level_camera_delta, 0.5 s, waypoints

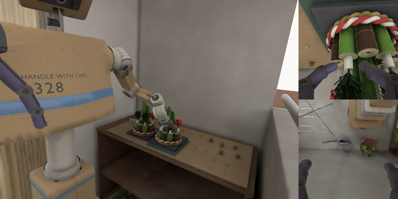R -206 95 174, 0 100 0, 59 0 81, 126, tips 0 -74 146, 0 74 147. L 163 436 992, 39 72 57, -82 -1 57, 38, tips 0 28 146, 0 -27 147. Base. Camera 560, 1 23 97, 100 -5 0

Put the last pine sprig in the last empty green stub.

R500500500500500500500 L488480482500500500501t500500500i500499500
